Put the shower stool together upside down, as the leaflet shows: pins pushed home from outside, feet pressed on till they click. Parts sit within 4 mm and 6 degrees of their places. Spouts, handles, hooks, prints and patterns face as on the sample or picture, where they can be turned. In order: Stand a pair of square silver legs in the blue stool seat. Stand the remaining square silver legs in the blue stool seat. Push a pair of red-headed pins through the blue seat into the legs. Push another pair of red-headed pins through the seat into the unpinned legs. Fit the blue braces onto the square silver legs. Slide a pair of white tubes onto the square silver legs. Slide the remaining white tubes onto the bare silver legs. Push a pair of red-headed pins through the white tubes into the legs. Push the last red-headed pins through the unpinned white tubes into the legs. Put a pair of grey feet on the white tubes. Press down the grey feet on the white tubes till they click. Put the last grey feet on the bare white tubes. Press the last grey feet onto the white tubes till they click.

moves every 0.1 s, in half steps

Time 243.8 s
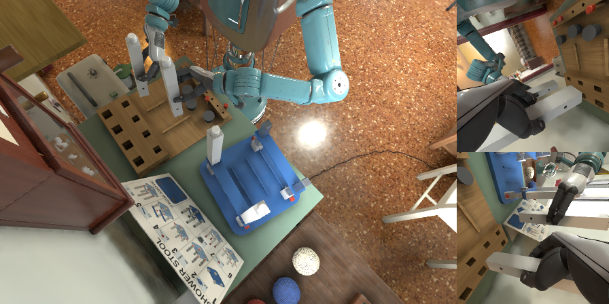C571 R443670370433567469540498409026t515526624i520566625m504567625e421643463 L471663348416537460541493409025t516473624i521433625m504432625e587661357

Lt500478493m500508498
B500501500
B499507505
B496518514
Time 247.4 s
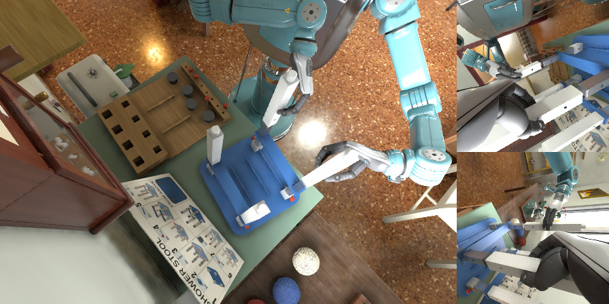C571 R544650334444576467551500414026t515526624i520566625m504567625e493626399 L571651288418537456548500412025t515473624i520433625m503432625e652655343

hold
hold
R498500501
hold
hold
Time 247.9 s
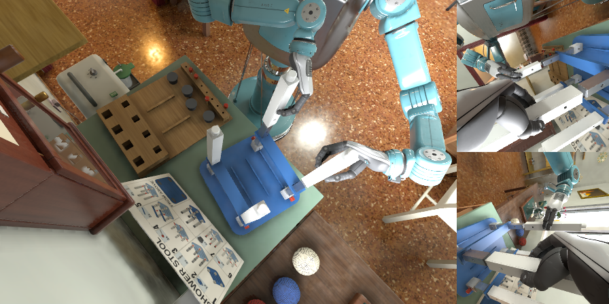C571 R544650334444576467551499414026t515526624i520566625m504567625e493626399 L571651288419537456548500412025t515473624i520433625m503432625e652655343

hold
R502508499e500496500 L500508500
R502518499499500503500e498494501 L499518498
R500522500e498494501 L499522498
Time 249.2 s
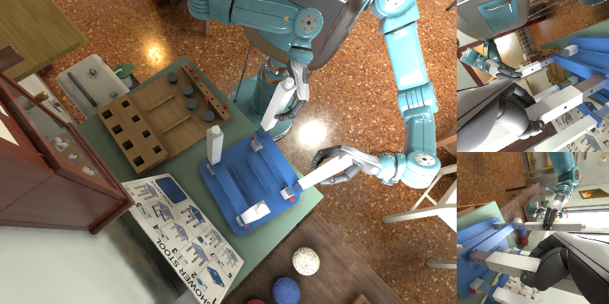C571 R544657334443575466551500414026t515526624i520566625m504567625e492624399 L571658288419537456548500412025t515473624i520433625m504433625e653657345

R500520500e500498500 L500520500
R500538500e496510500 L498538501
R500552500 L498552501
R500556500 L500558500
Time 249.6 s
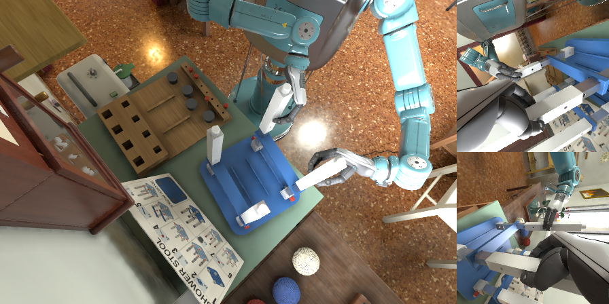C571 R544664334443575467551500414026t515526624i520566625m504567625e492626399 L571665288419537456548500412025t515473624i520433625m504433625e652661346

R500550500 L501552502
R501542502 L501542502
R500532500 L500532500e498506505
R500520500 L500520500e499500503
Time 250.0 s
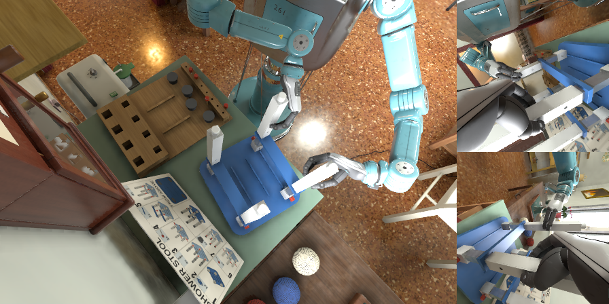C571 R544673334443575467551500414026t515526624i520566625m504567625e492631399 L571674288418537456548500412025t515473624i520433625m504433625e652664348

Le501500502
hold
hold
hold
R500500500t501512497i500492498m500496498 Lt501489498i500508498m500504499
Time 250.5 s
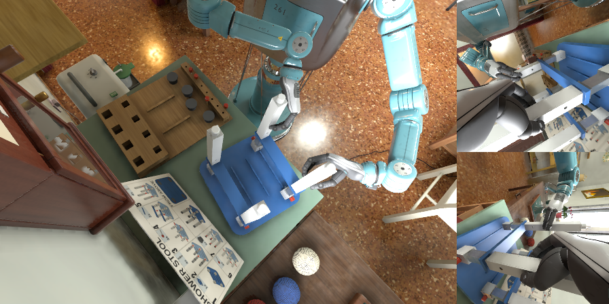C571 R544674334443575467551500414026t515526624i520566625m504567625e492632399 L571675288419537456548500412025t515473624i520433625m504433625e652664348

Rt499500500i500499500m500499500 Lt500501500i500501500m500501500
Rt500499500i500501500m500501500 Li500499500m500499500
Rt500499500i500502500m500502500 Lt500501500i500498500m500498500
Rt500499500i500502500m500503500 Lt500501500i500497500m500497500
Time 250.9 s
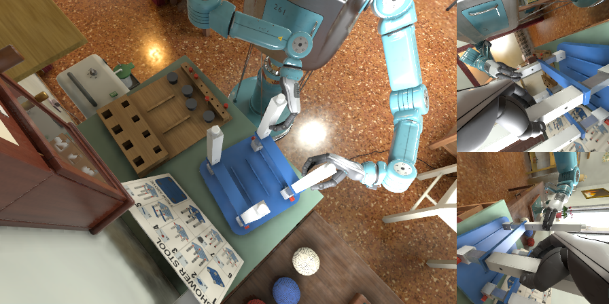C571 R544674334443575466551500414030t515523624i521568626m504568625e492632399 L571675288419537456548500412030t515476624i521431625m504431625e652664348

Rt500498500i500503500m500503500 Lt500502500i500497500m500497500
Rt500492500i500508500m500508500 Lt500507500i500493500m500493500
Rt500494500
hold
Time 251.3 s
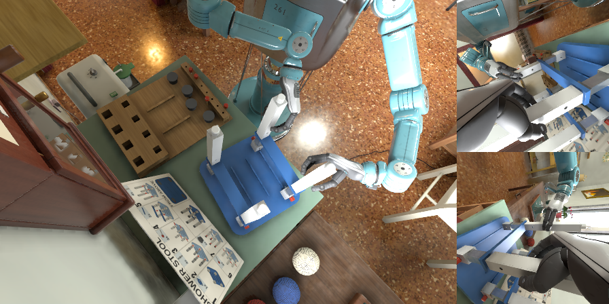C571 R544674334443575466551500414042t515518624i521575626m504575625e492632399 L571675288419537456548500412041t515481624i521425625m504425625e652664348

hold
hold
hold
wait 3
R501498502
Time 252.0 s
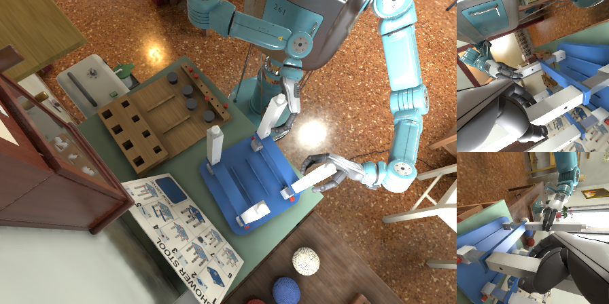C571 R544674334443575466551500414045t515517624i521577626m504577625e492632399 L571675288419537456548500412044t515483624i521424625m504423625e652664348

hold
hold
R505494502 L509496504
R515480508 L522490511
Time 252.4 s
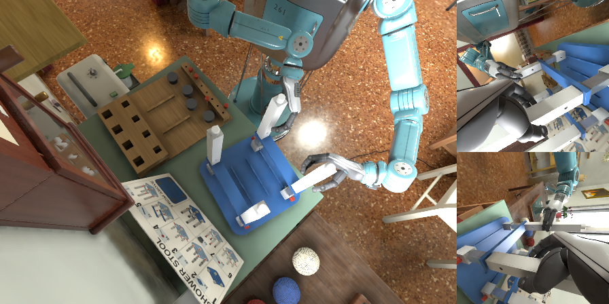C571 R545674334443575467551500414045t515517624i521577626m504577625e492632399 L571675288419537456548500412044t515483624i521424625m504423625e653664348

R524470515501498497500 L534484518
R527466517504496491500 L539484523
R522478520507492483500 L533490528502498499500
R512500523507488474500 L521504532501498497500
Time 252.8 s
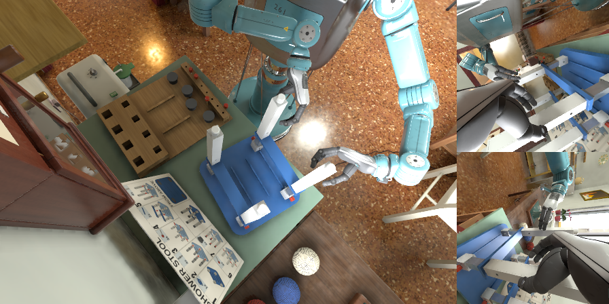C571 R550668338449580467553499415045t515517624i521577626m504577625e492630399 L578672293419538455549500413044t515483624i521424625m504423625e661663352

R501530529507488469500 L512524541500496496500
R494562537508490469500 L506542555501496493500e548500540
R491584543507492474500 L502556564503496492500e550500544
R487594545505496479500 L498560569502496495500
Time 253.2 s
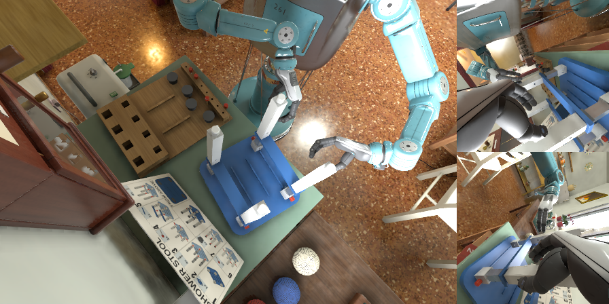C571 R550679345470590468559491419045t515517624i521577626m504577625e482641406 L580680303422542453551499414044t515483624i521424625m504423625e670663360

R483596541502502486500e466564543 L495564568502496495500
R479596538502506490500e473560543 L493566569503496494500
R475596538499508494500e480562544 L493568569503496492500
R469598536497512499500e485564544 L492570572503496492500
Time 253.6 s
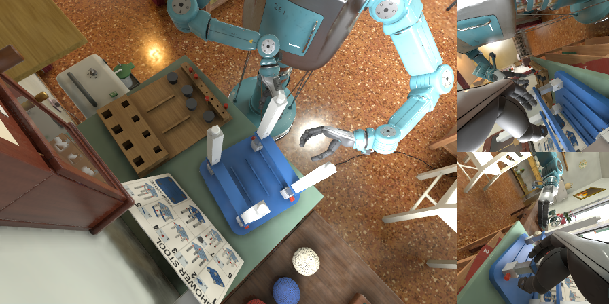C571 R546700353477592469555487418045t515517624i521577626m504577625e476654415 L579694318426546451554498416044t515483624i521424625m504423625e677665369

R464588530496516502500 L494564571504496491500
R463572524497520506500 L494558566504498491500
R465552516496518509500 L496546554503498494500
R473532509496514509500 L499530537504498495500
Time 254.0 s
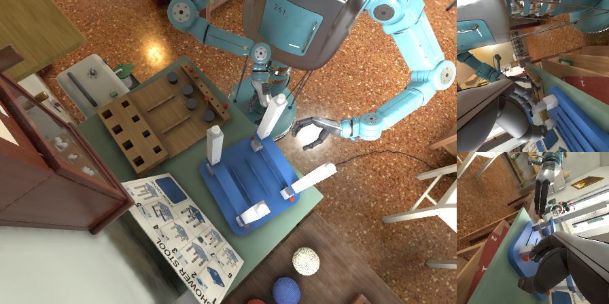C571 R539715359470590470545486412045t515517624i521577626m504577625e475665422 L578706331430551450556497417044t515483624i521424625m504423625e680666375

R481514503497510506500 L501514520503498496500
hold
L499502503
hold
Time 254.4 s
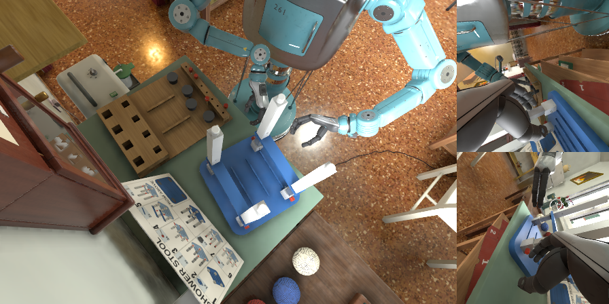C571 R536717359466589470541486410045t515517624i521577626m504577625e475666423 L578708334431553450557497418044t515483624i521424625m504423625e681665375

L500500500
hold
R502490499e506510515 L499492498e497504506
R502476499e511518535 L499478498e491506518
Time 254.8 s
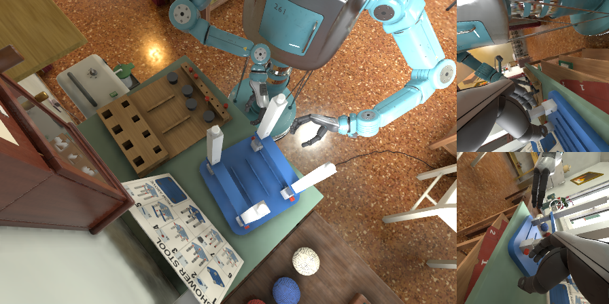C571 R536716359466589470542486410045t515517624i521577626m504577625e475667424 L578707334431553450557497418044t515483624i521424625m504423625e681666376

R501462502e517512545 L500462500e488498524
R499452503e520500543 L501450502e488488524
R498444501e522492538 L501442502e490480519
R499450498e521486532 L500450500e492476515
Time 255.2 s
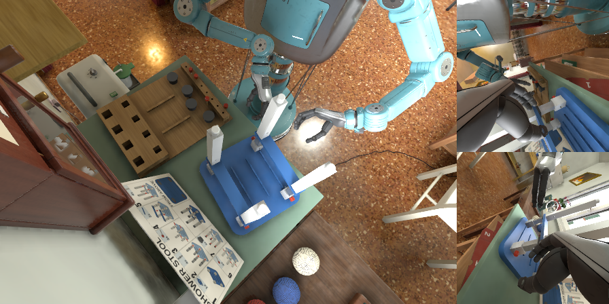C571 R536705359466589470541486410045t515517624i521577626m504577625e479668433 L578696334431553450557497418044t515483624i521424625m504423625e678663380

R500456500e518480527 L500458500e490474512
R500458500e517478525 L500458500e492472511
R500458500e518476522 L500458500e491472509
R502460499e518476522 L500460500e491470509
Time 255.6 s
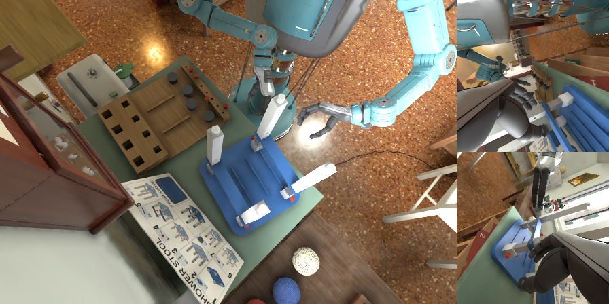C571 R536696359466589470542486410045t515517624i521577626m504577625e483663438 L578687334431553450557497418044t515483624i521424625m504423625e677658383

R502458499e521476523 L500458500e491470509
R500458500e525480526 L500456500e491470509
R498464501e526482527 L500462500e489472510
R500476500e528486528 L499476498e488476511
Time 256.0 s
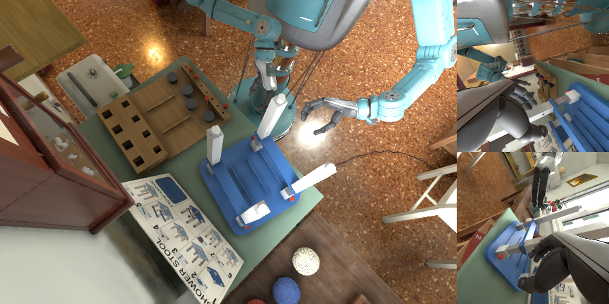C571 R536688359466589470541486410045t515517624i521577626m504577625e488659443 L578679334431553450557497418044t515483624i521424625m504423625e675651385

Re525500523 Le489490508
R500498500
hold
hold
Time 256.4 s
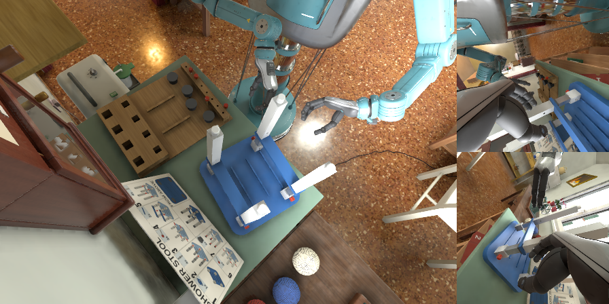C571 R536687359466589470541486410045t515517624i521577626m504577625e491659446 L578679334431553450557497418044t515483624i521424625m504423625e673650386

hold
hold
B499496499
B498485496
B495471491
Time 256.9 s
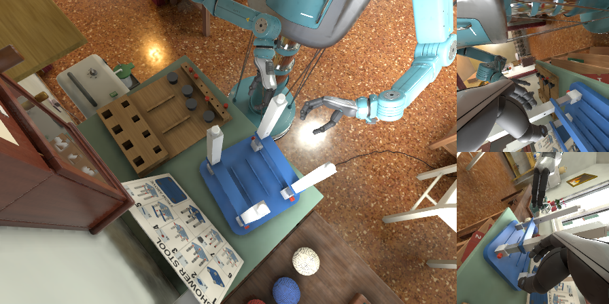C571 R534687360465589470541486410045t515517624i521577626m504577625e489659448 L576679335431553451556497418044t515483624i521424625m504423625e671650387

B492458487
B490449484
B490444483
B490445484
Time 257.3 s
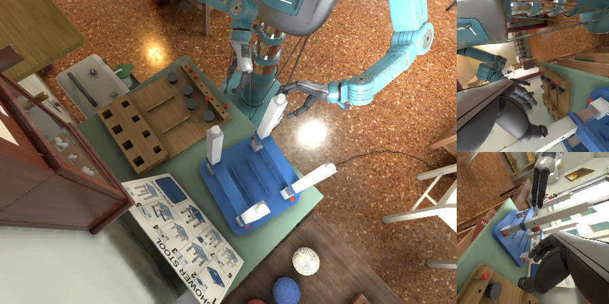C571 R514687377464589472537486408045t515517624i521577626m504577625e473658466 L554679350429553454553497415044t515483624i521424625m504423625e652650397

B491450485
B492460488
B495473491
L505500497 B498488496
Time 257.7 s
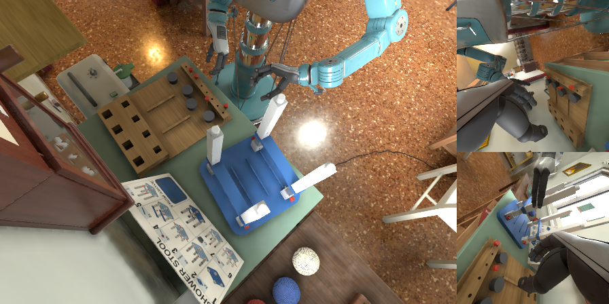C571 R498687392464589473534485407045t515517624i521577626m504577625e460658483 L537679363427553456550496413044t515483624i521424625m504423625e636650407

hold
hold
hold
hold
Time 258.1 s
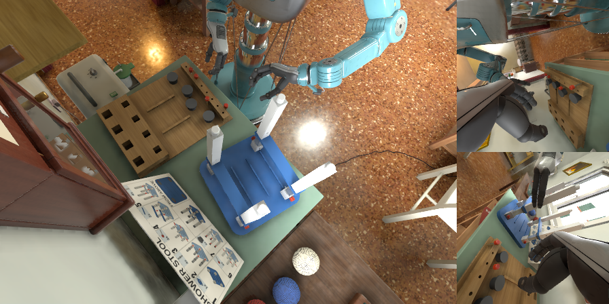C571 R497687392463589473533486407045t515517624i521577626m504577625e460658483 L537679363427553457549497413044t515483624i521424625m504423625e636650407

hold
hold
hold
hold
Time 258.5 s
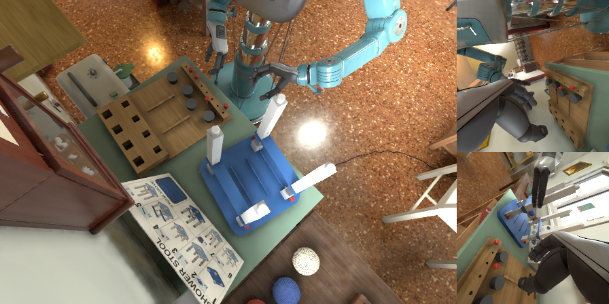C571 R497687392463589473533486407045t515517624i521577626m504577625e460658483 L536679363427553457549497413044t515483624i521424625m504423625e636650407

hold
Lt500502501i500496501m500502499
Lt500510502i498488502m500516491
Lt500520501i496478500m501528474
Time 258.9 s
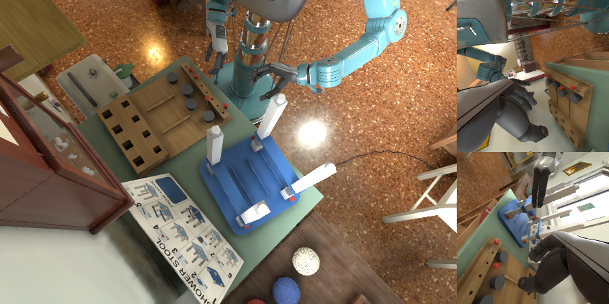C571 R497687392463589473533486407045t515517624i521577626m504577625e460658483 L536679363427553457549497413048t515487625i520419627m504429623e636650407

Lt500524498i495479498m502529457
Lt501519497i497483497m501517463
Li498491498m500505478
Lm501502493
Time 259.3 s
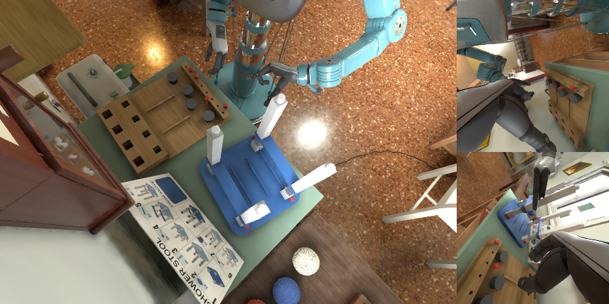C571 R497687392463589473533486407045t515517624i521577626m504577625e460658483 L536679364427553457549497413070t515511623i516395624m505457578e636650407

Lm501499496
hold
Rt500498500i500503500m500497499 Lm500499498
Rt500490501i499512501m500484491
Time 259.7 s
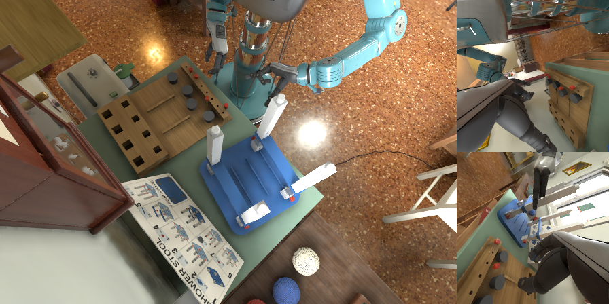C571 R497687392463589473533486407046t515516625i521578626m504575624e460658483 L536679364427553457549497413072t515512623i516394624m506456574e636650407

Rt500480500i496521500m501472474
Rt500475499i495522499m502472457
Rt500480498i496517497m502483463
Rm501495480
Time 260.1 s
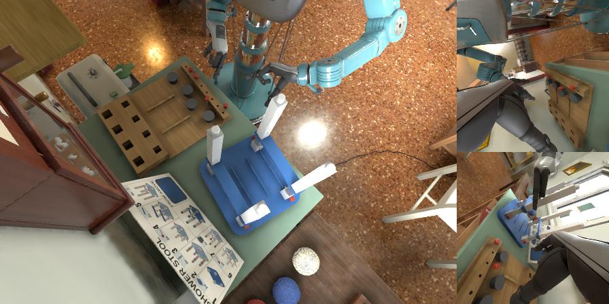C571 R497687393463589473533486407069t515490624i516604624m506543581e460658483 L536679364427553457549497413072t515512623i516394624m506456574e636650407

Rm500498493
Rm500500495
hold
hold
hold
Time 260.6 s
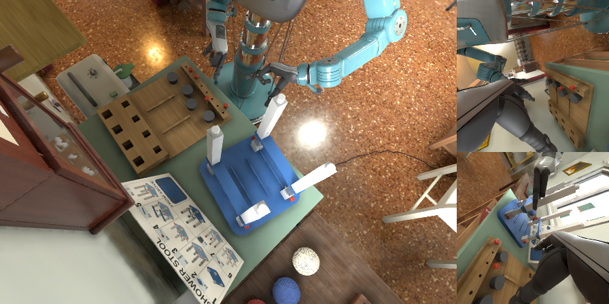C571 R497687392463589473533486407072t515488623i516606624m506543574e460658483 L536679364427553457549497413072t515512623i516394624m506456574e636650407

R500502500t500502501i499497501 L500502500t500497501i500502501
R495510503499504503500 L495510503501498497500
R492520505499508506500t500505502i500498501 L490520506i500505502
R488526508500510507500t500503501i500497501 L485524507501498497500i500501500
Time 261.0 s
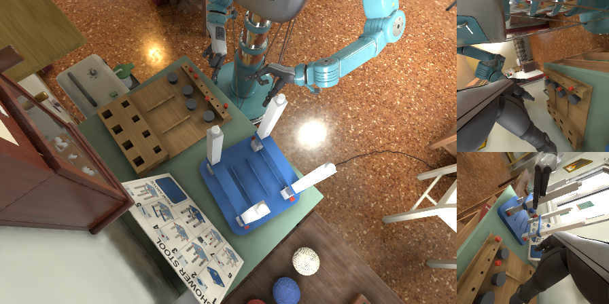C571 R495690393460588474530486406067t515491624i515603625m506543574e461659484 L535681364428554456550496414068t516510624i516398625m506456574e635651407

R488526508500512507500t500509502i500490502m500500498 L485528507501496494500t500493502i500506502m500500499
R489524505500512507500t500503500i500496500m500501500 L485526507t499498500i499503500m501500500
R490524506500512507500t500506501i500496501m500500499 L484526508502496496500t499495500i499506500m500500501
R490522506500510507500t500498499i500502499m500500501 L484526508502496496500i500502500m500500501
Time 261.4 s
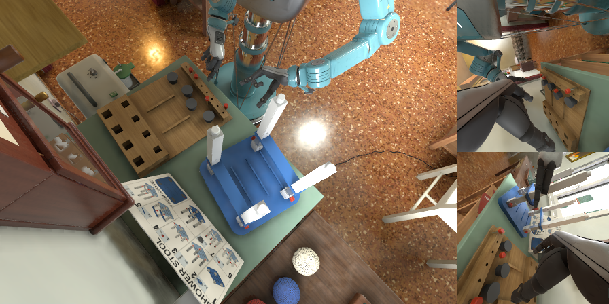C571 R493695395453586478523488403058t515497625i515597626m506544573e463661485 L532687366431557455552496415059t515505625i515404626m506456575e632653408

R491524508500510507500t500502499i500497499 L484526508502496496500t500496500i500500499
R491522508500512507500t500502499i500498499 L485524507502496496500t500495500i500502499
R491522508502512506500t500504500i500496500 L484524508502496496500t500495500i500504500
R491520508502512506500t500505500i500496500 L483524506502494496500t500496500i500504500
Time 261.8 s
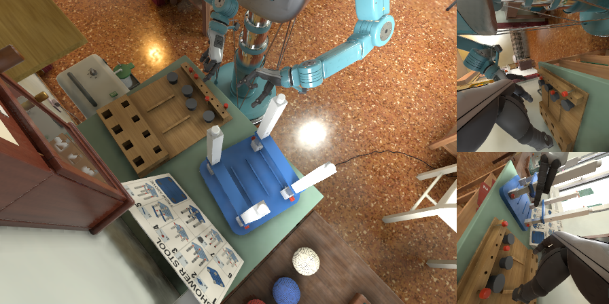C571 R491700397448584483515489402053t515500624i515593625m506543574e466663486 L528692367434559454555496416052t515499625i515407625m506456575e629656408

R493520507502512506500t500505501i500494501 L483524506502494496500i500503500m500500499
R493520507502512506500t500502500i500499500 L483524506502494496500t500490501i500511501m500500497
R491520508503512508500t500504500i500496500 L483524506502494496500t500496500i500503500m500500499
R492520510503512508500t500502500 L483524506505494497500t500497500i500503500m500500501
